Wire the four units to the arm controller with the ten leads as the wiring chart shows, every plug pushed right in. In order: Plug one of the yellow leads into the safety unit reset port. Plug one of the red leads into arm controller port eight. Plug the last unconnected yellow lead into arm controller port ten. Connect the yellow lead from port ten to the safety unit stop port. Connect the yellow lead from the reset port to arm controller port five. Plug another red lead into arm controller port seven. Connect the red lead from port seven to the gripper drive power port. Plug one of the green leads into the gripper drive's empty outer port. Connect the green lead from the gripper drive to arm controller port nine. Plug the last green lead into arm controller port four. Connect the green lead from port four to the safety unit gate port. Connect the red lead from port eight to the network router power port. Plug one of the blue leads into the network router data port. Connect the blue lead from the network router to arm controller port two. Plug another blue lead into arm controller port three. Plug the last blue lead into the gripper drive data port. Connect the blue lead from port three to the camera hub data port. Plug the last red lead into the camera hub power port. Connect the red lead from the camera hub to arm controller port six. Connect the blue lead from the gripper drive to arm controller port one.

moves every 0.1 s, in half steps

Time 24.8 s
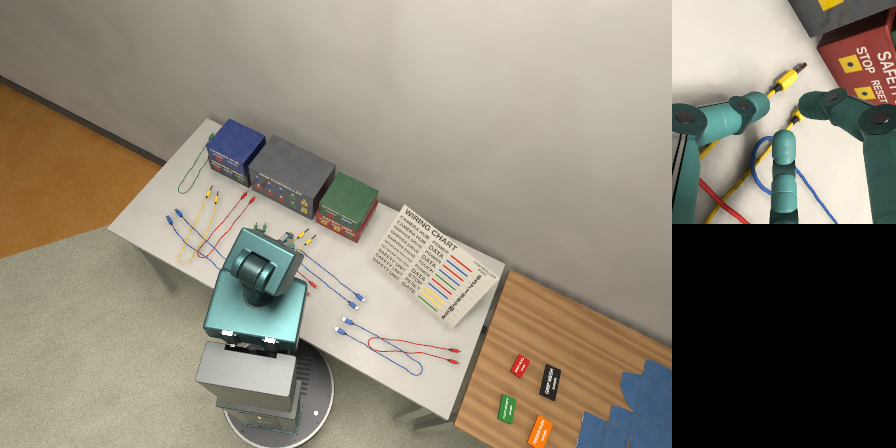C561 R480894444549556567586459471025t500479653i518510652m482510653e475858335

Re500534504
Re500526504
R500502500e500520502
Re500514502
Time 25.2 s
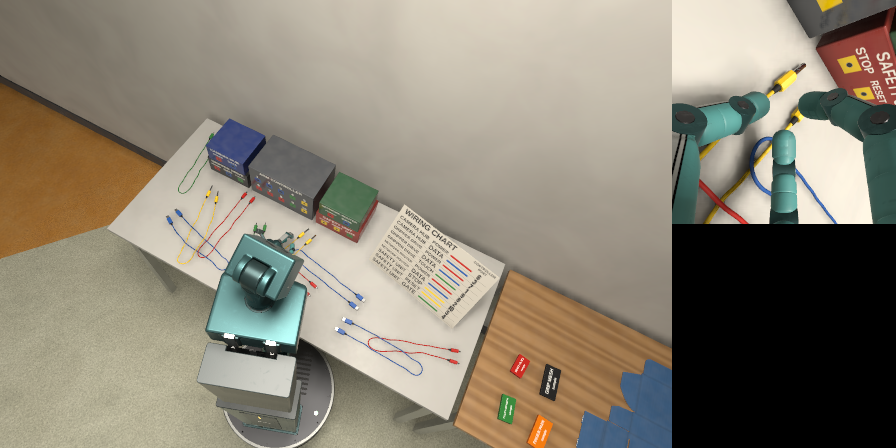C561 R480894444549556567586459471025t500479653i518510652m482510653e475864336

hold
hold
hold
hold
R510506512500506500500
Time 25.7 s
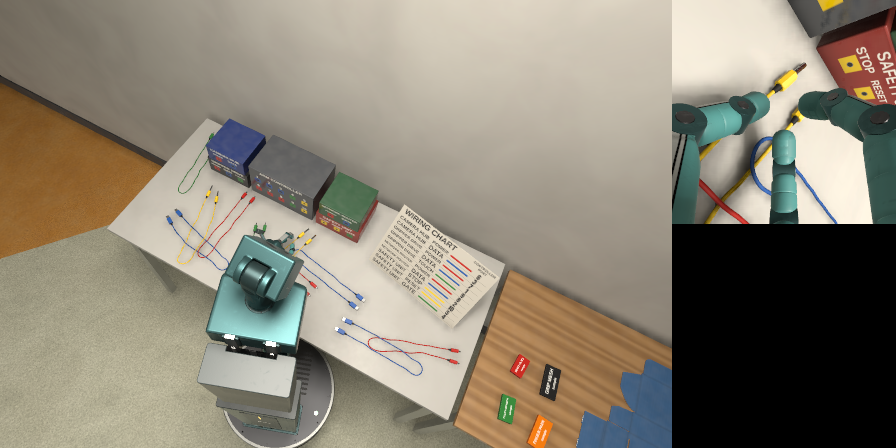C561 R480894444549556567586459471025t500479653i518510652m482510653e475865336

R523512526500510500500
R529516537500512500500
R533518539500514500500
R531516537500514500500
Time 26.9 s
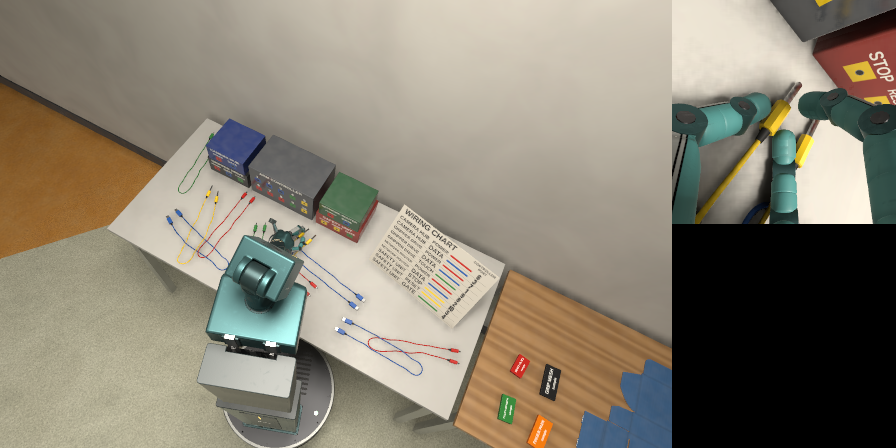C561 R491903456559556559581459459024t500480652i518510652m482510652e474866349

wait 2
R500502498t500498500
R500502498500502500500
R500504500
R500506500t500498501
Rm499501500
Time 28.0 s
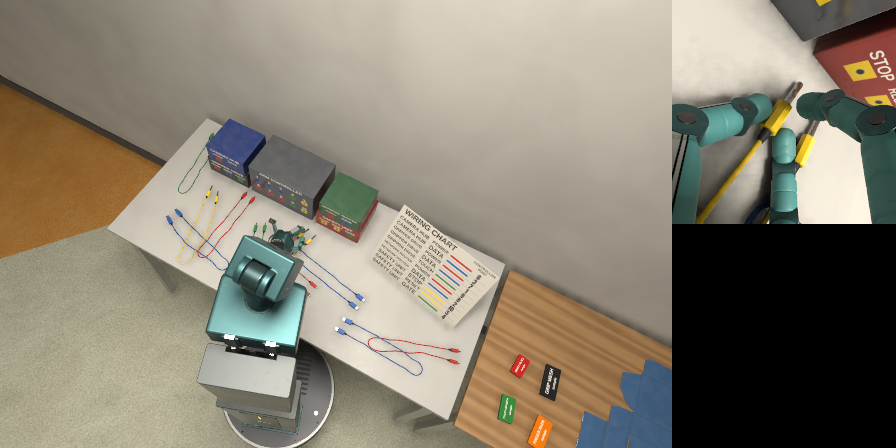C561 R491904456559555559581459458019t500482652i516509652m484509652e474866349

Rt500504500i496498500m504498500
R502506498t500501499i497498499m502499499
R502508498t500505498i493496497m507496497
Rt500507496i490494494m510494494
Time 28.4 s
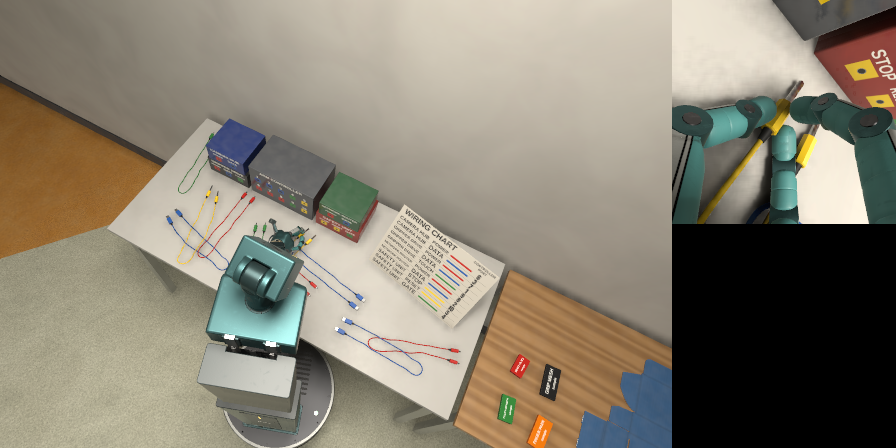C561 R491904456559555559581459458011t500485651i511506651m487507651e474866349

Rt500508497i491495495m510494495
R500506500
hold
R500504500
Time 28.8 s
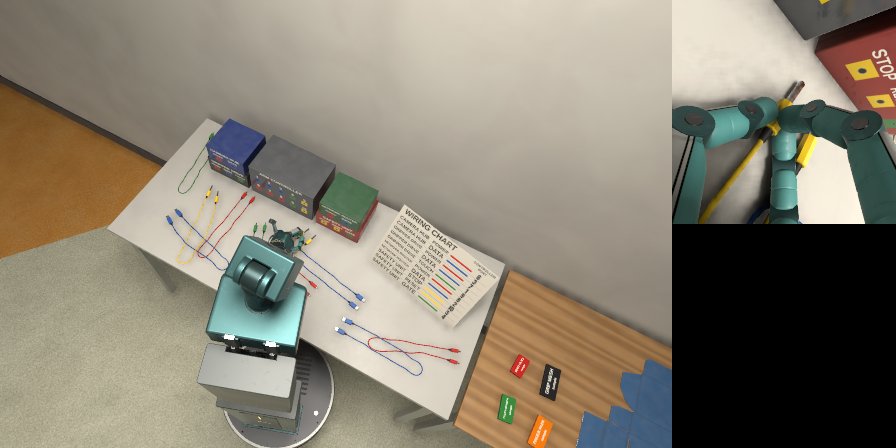C561 R491904456559555559581459458005t500486651i504502647m488507651e474866349

R500494498
R498480496
R496472496500498500500t500506497i501501501m508495496
R496472494t500503499i505503503m504497498
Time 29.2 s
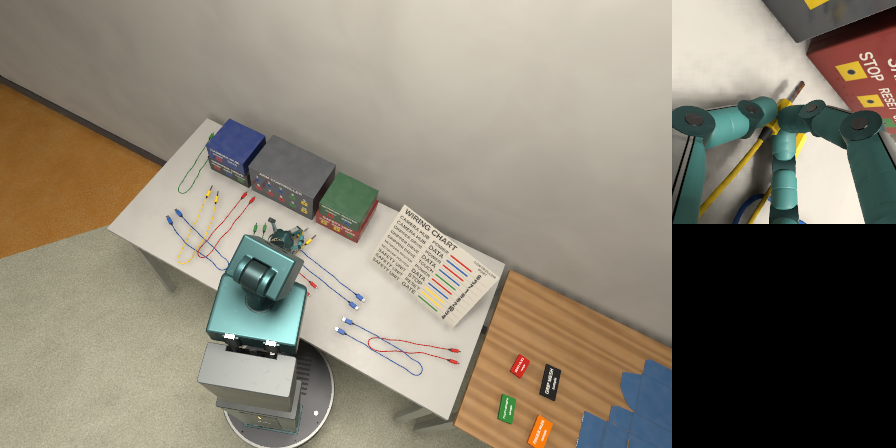C561 R490900455559556559581459459005t500486652i504502647m488507651e474866349

R498474494500498500500t500502499i506503503m503498499
R498476496
R498486500
hold
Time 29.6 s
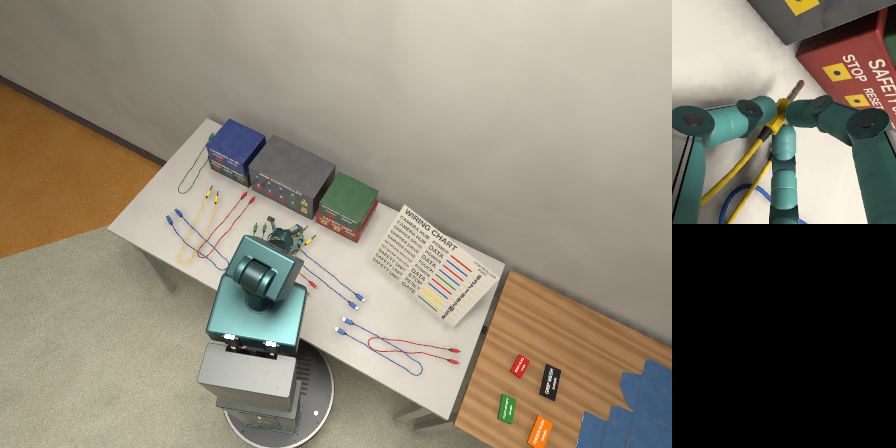C561 R490896455558556559581459459010t500485652i509505650m487508652e474866348

R500500500
hold
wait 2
R500480498502502498500
R498458494504506494500
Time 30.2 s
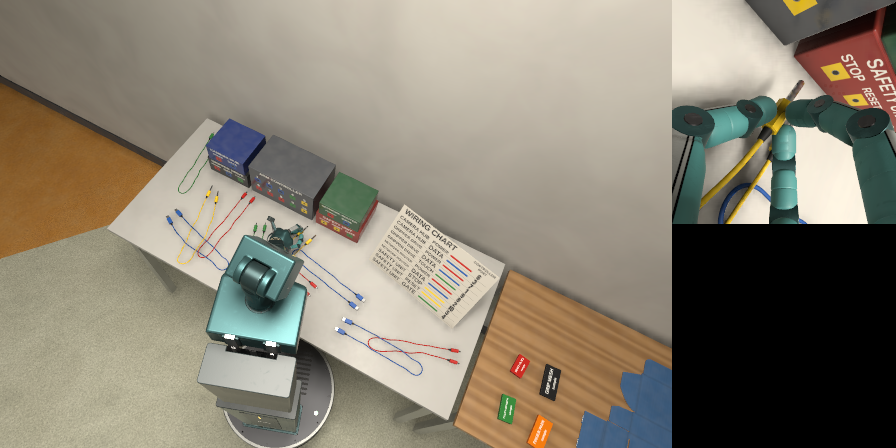C561 R490895455559555559581458458010t500485652i509505650m487508652e474866348

R496434488504510490500
R494416482504512488500
R492404478506514486500
R493400472506516486500t500504498i498499499m505496497
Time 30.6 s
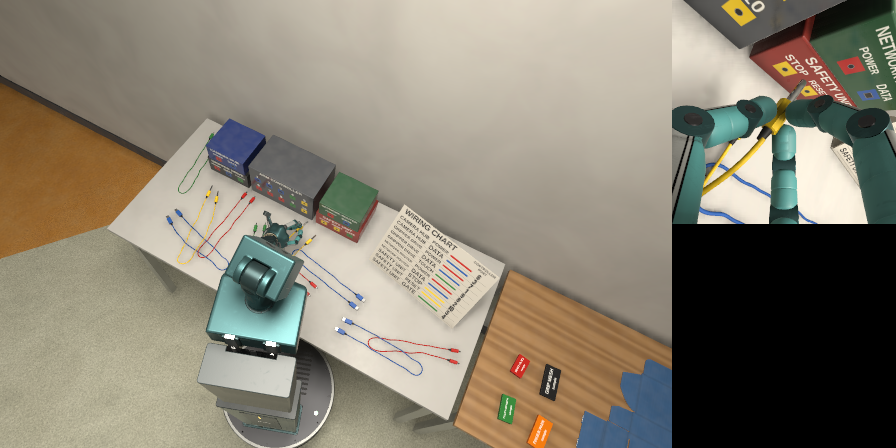C561 R489877451568548556573453451010t500485652i509505650m487508652e473866349

R493398470506518484500t500505498i497498499m506496497
R493396468506518482500i496498498m507495496
R493398468508520482500t500506497i496498498m508495495
R495398468508520480500t500507497i497498498m509494495
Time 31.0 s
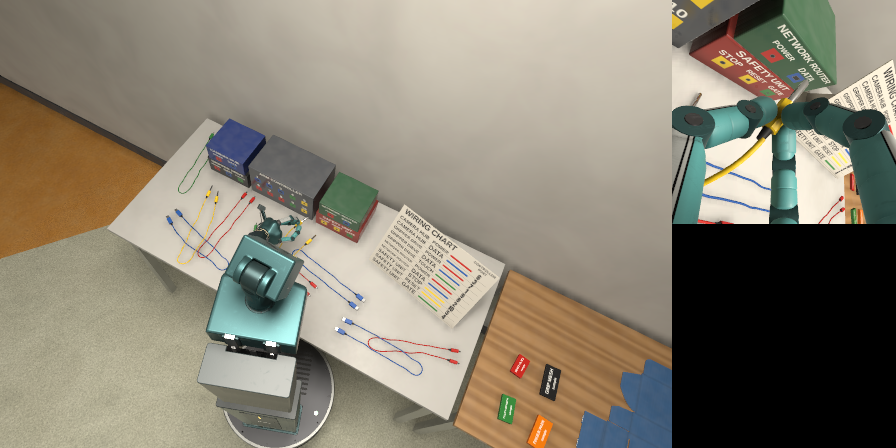C561 R488855444580536548560448439007t500485652i506503648m488507651e470865356

R493396470508520480500
R491396472510518482500
R491396474510518482500
R492396478510518482500
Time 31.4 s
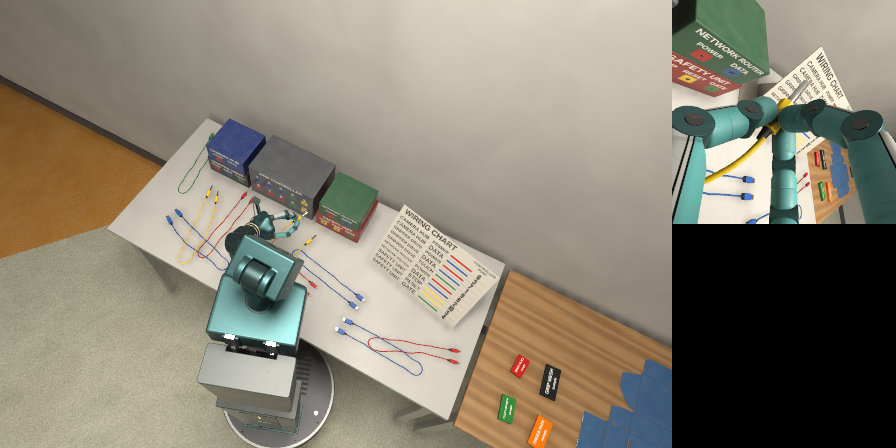C561 R487835438588524540546446430006t500485652i504502647m488507651e462862366

R490394482512518484500
R490392486512516486500
R494392490510514488500
R496392492510514490500t500506498i501501501m506495497
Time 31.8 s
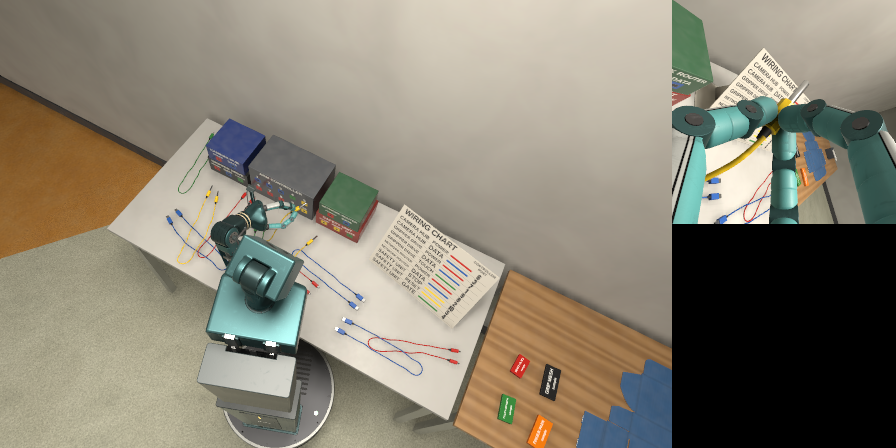C561 R485808433595510530530448420006t500485652i504502647m488507651e450854380

R498394492510512490500t500503499i504503503m503497499
R500392494510510492500t500502499i505503503m502498499
R500392496508510494500m503497498
R502392496508510494500m503497498
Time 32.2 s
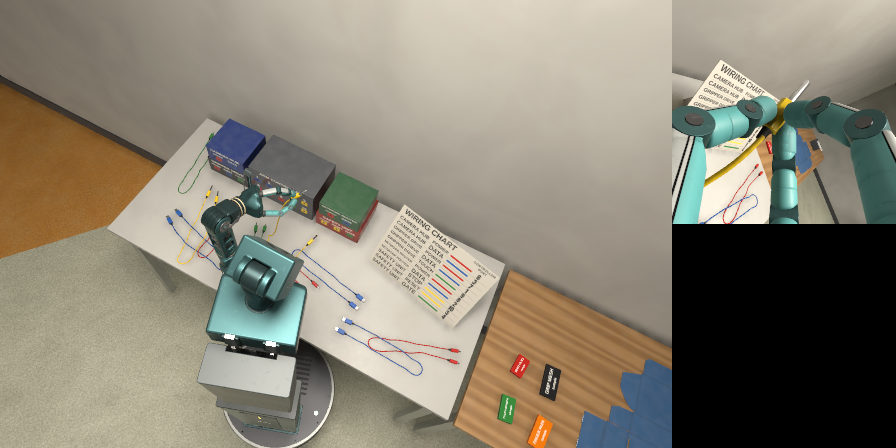C561 R485785432597503522521452415010t500485652i508505650m487507652e438840395

R502398496506508494500m503497498
R502404498504506496500
R502414498504506498500
R502424496m502497499
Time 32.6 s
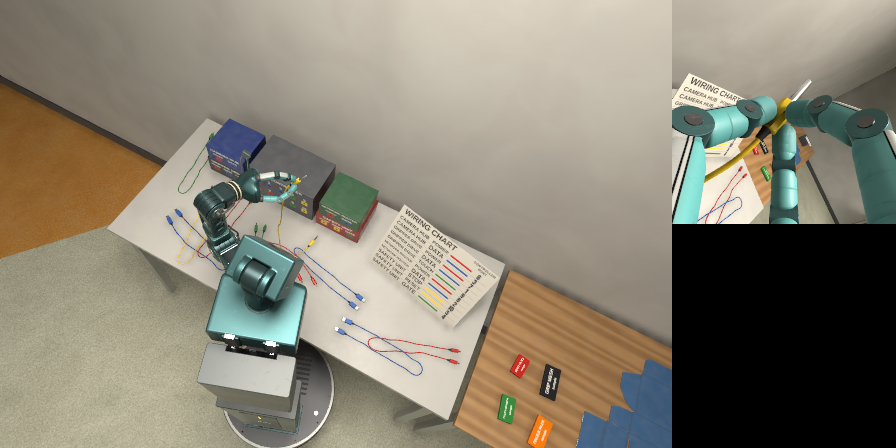C561 R485764431599500517515455412010t500485652i509505650m487507652e430822406

R502426496502504500500
R500426496502504500500t500504498i499500499m504497498
R500428496502504500500t500504499i497499499m505497498
R500428496502504500500i496498498m505497497
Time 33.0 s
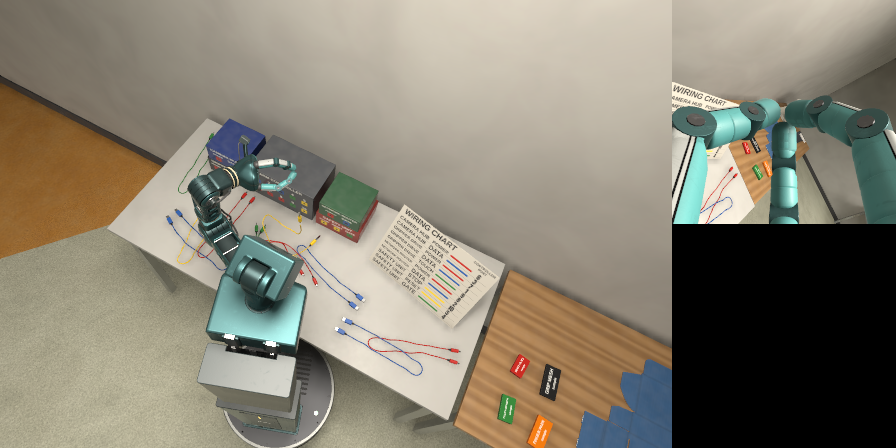C561 R485748430599500514513456411004t500488650i508505649m491505650e426806412

R500428496502504500500t500497502i504502503m497502502
R500428496502504500500t500499500i500500501m501500500
R500428498502504500500t500497502i504503503m496502503
R500428498502504500500
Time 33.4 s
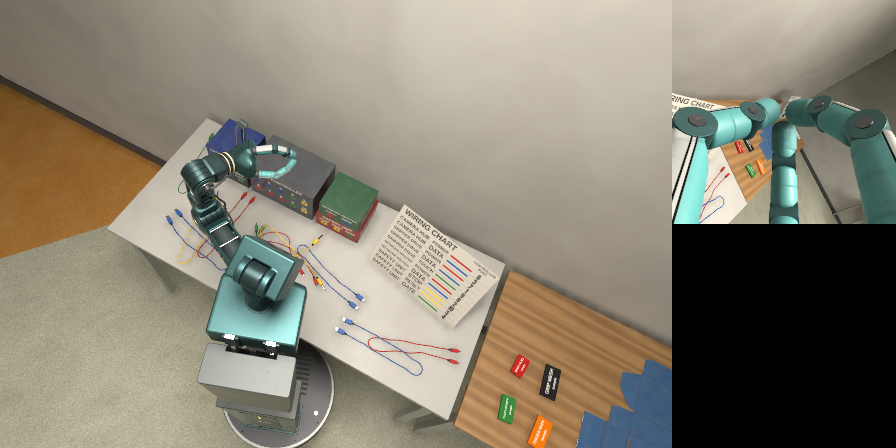C561 R485732429599500511510457410005t500488651i509505651m491505651e424789414

R502428498504506498500
R502428498504506498500
R500430500504504498500
R500432500502504498500
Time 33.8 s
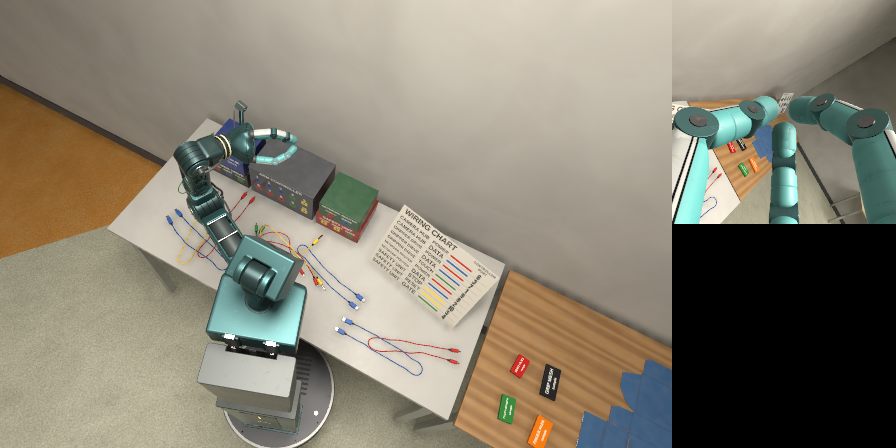C561 R485718429600500507506459409010t500486653i511507652m489507652e424775415

R500444498502504498500
R500460498502502498500
R500480500
hold
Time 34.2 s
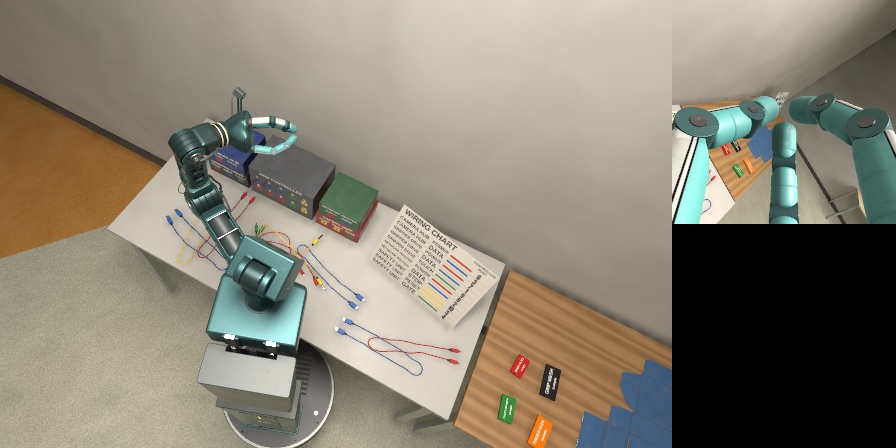C561 R485707428600499505504460408010t500486653i512507652m489507652e425767414

hold
R500500500
R500500500t500497500i503501500m497502500
R502510502500500504500t500493500i506504500m493504500
R504526508500498508500
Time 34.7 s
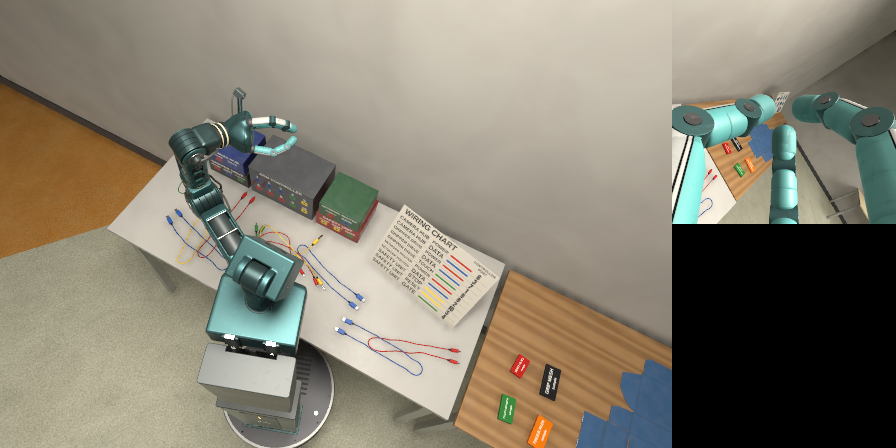C561 R485709429600500505505461408018t500482653i515509652m485509652e425767415

R506554518502496508500
R509578528502494504500
R511592534500492500500
R511598534500492500500
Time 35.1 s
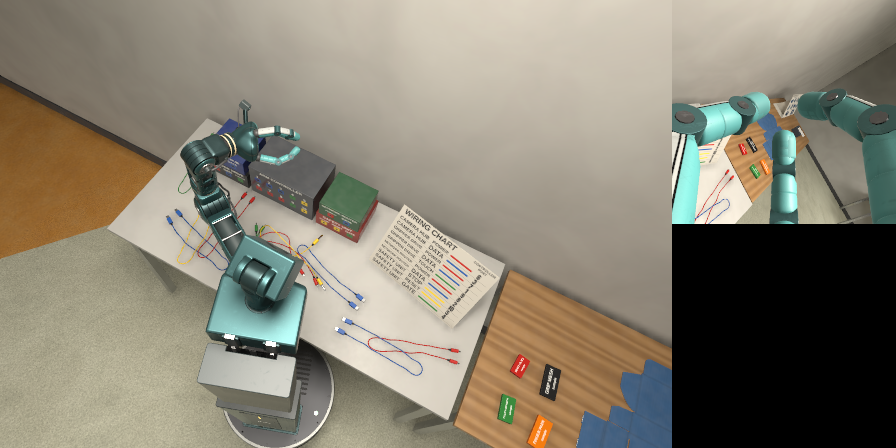C561 R487726435599502510510461408025t500479653i518510652m482511652e428781418

R511600532500490500500
R511598530500490500500
R511598530500488502500
R511600530500488502500
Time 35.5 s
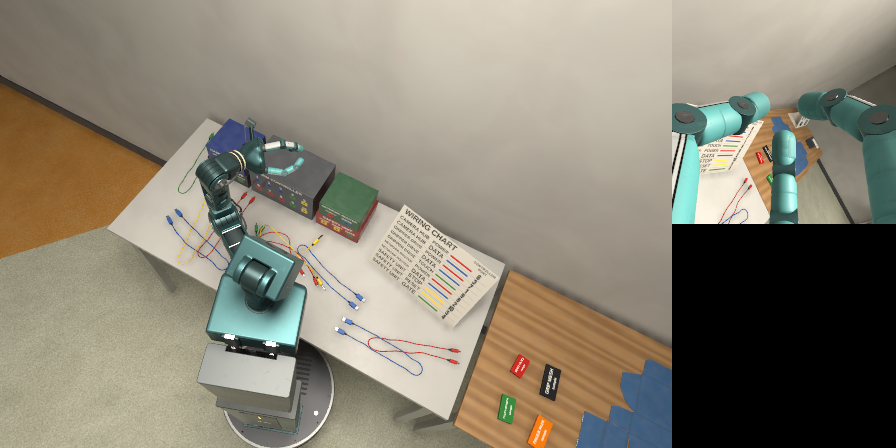C561 R489748442598502518518462409025t500479653i518510652m482511652e434803418

R513600530500488502500
R511600528498488502500
R511600526498488504500
R511600524496486504500
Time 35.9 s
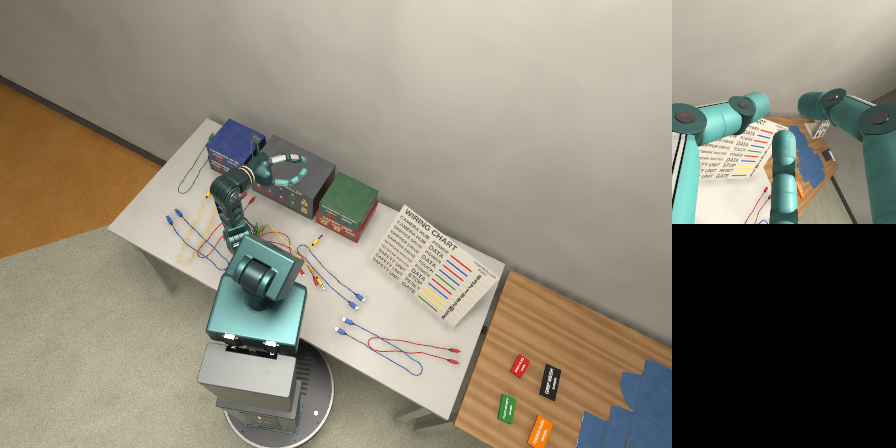C561 R492770448596504527526461412025t500479653i518510652m482511652e442824412

R511600524494486506500
R511602524492488506500
R510602522492488506500
R510602520492488508500
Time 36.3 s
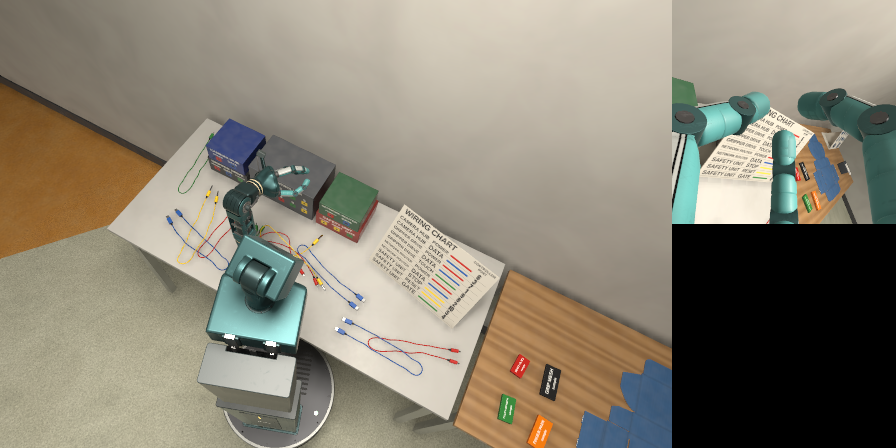C561 R494792454593510536536458417025t500479653i518510652m482511652e452840402

R512600518490488508500
R512600516488488508500
R512602516488486508500
R512604514488486510500
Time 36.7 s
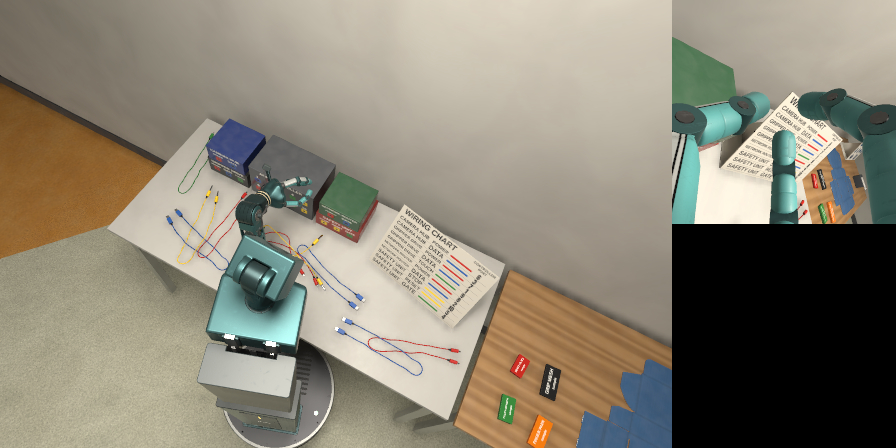C561 R496812457589517542545454423025t500479653i518510652m482511652e461852390

R512602510488488510500
R512602506486488510500
R512602502488486510500
R510602496488486510500
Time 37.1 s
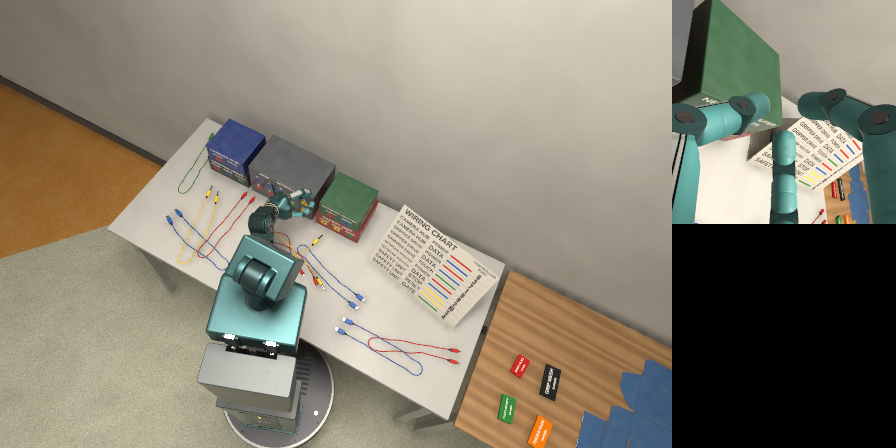C561 R499837459582529549556451434025t500479653i518510652m482511652e468860376

R508602488488484510500
R504602482488484512500
R501600472490484512500
R497596464490482512500
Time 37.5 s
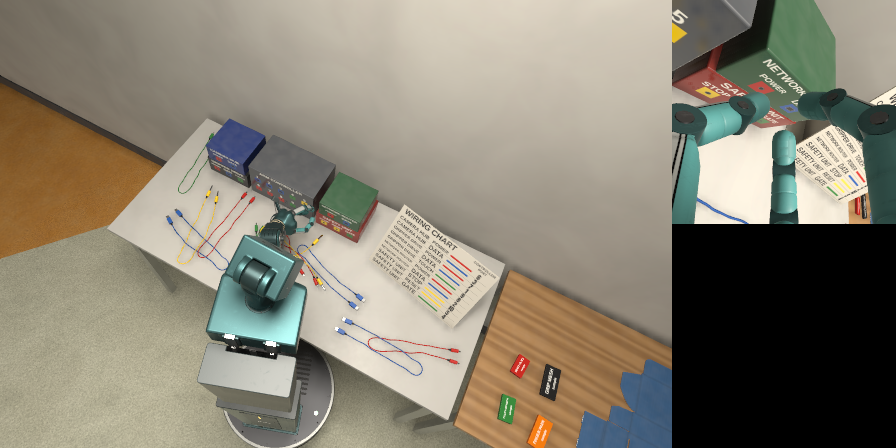C561 R499860454573540555568451445025t500479653i518510652m482511652e473864360

R493592454490482512500
R491588446492482512500
R489586444492482512500
R491584444492482512500
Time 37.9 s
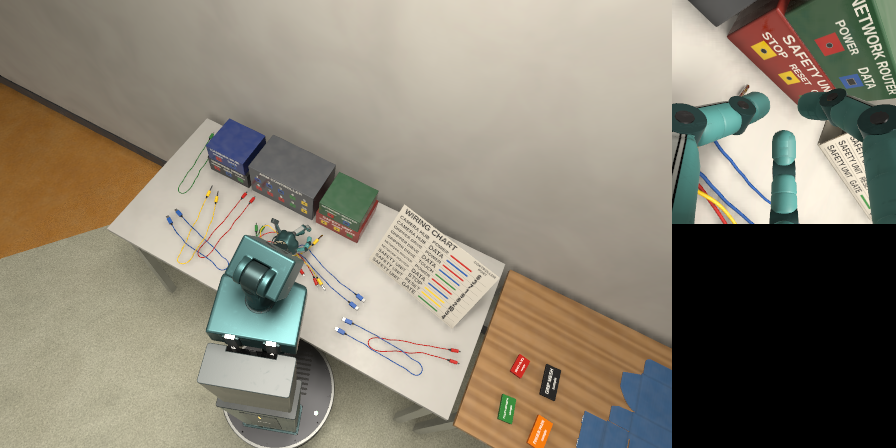C561 R497879443561550561579455458025t500479653i518510652m482511652e474865340

R497580458492486510500
R501572474494490508500
R506554490496494506500
R508536500498496504500
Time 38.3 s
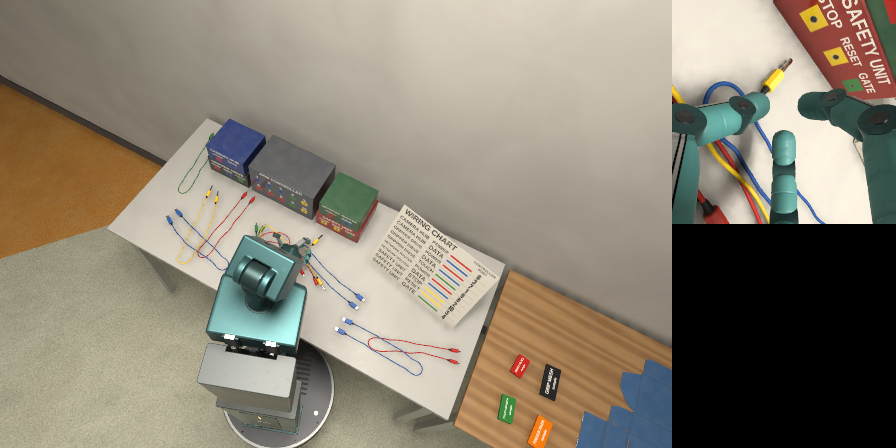C561 R497893438554555563584458465025t500479653i518510652m482511652e472864331

R506516502
R502504500
hold
hold
R512500516
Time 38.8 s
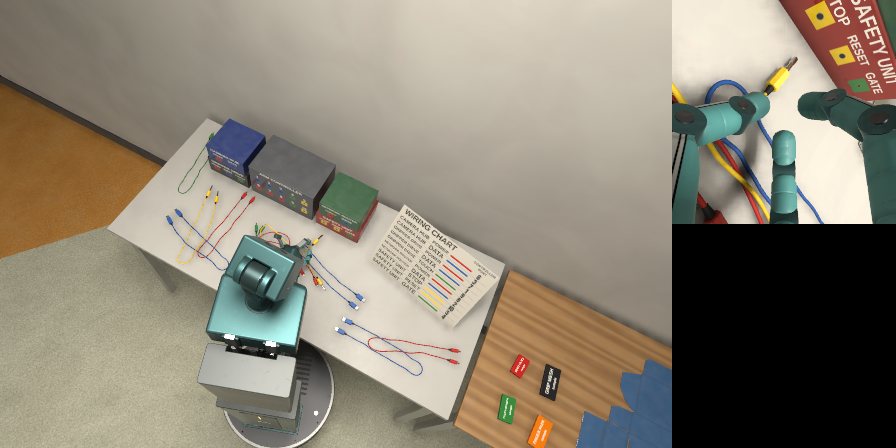C561 R497894438554556564584458465025t500479653i518510652m482511652e472864331

R525502531
R533502543
R535504545498502500500
R529510537
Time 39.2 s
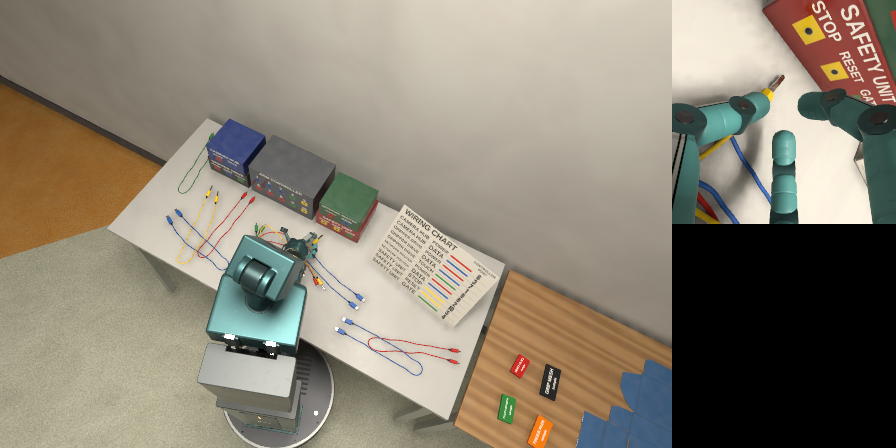C561 R504895446554556563584458465025t500479653i518510652m482511652e473865340

R519520526
R508528510
R500532500
R498532496
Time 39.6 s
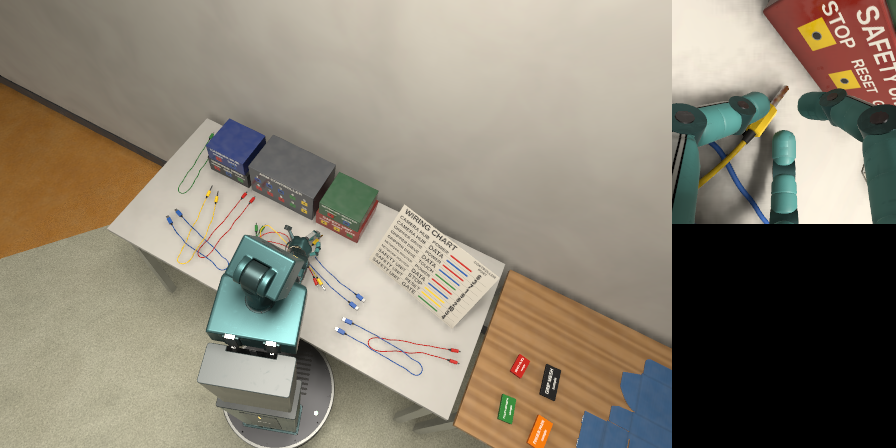C561 R506901449554556562584458465025t500479653i518510652m482511652e473866343

R496526496
R498514496
hold
hold
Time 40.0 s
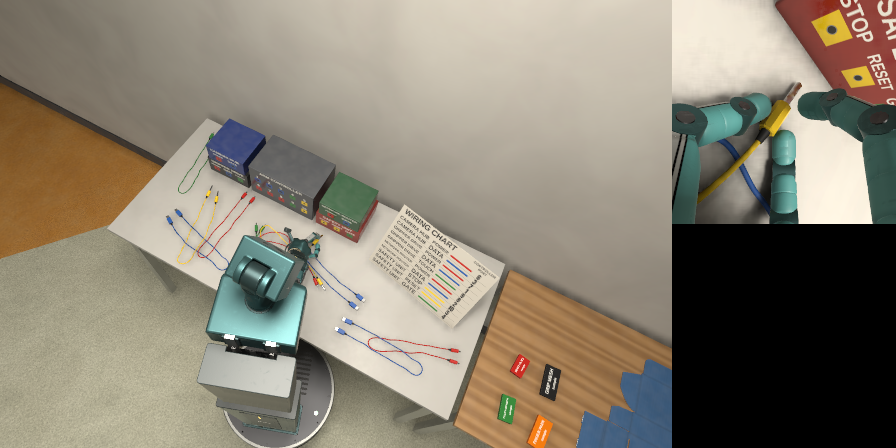C561 R506903449554555563584458465023t500481652i518510652m482510652e473866343

R500506498t500502500i498499500m502499500
Rt500504500i496498500m504498500
hold
Rt500504500i496498500m503498500
R500504500t500501500i498499499m501499500
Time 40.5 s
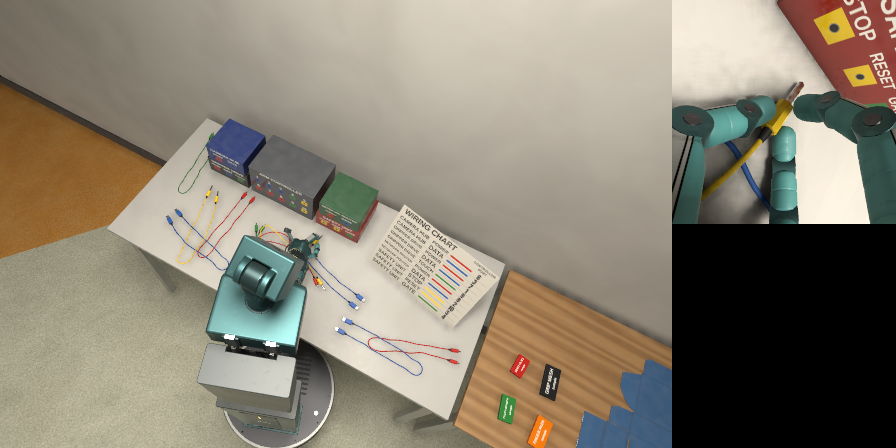C561 R506904449554556563584458465015t500485652i514508652m486508652e473866343

R500506500t500503498i495497497m505497497
R500508500t500506497i491495495m509495495
Rt500507496i491495495m510494494
Rt500507497
